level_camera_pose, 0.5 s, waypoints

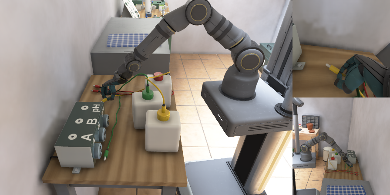R -171 569 802, -14 92 -37, -80 12 59, 0, tips 15 30 90, 16 45 90, 6 37 55. Base. Camera 591, 0 57 82, 100 -1 0
R457642451486592463420512559000t500500500i500500500m500500500 B500500500

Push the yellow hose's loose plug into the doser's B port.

R457634450485595472415502552000t501505497i501495498m500500498
